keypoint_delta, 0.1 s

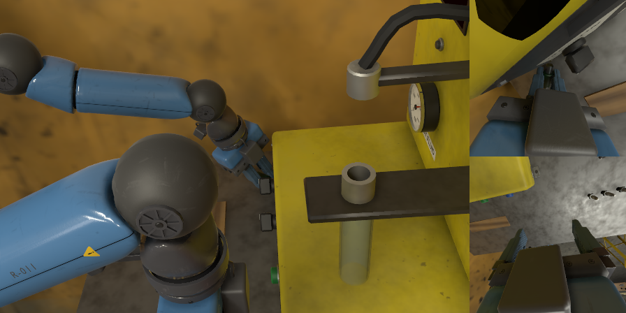R -79 474 273, 0 100 0, -2 0 -100, 94. L -23 712 770, 39 92 5, -69 33 -64, 19. Camera 738, -7 64 76, 99 12 0

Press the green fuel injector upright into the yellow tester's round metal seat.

R500500500 L491488502520491508493504483
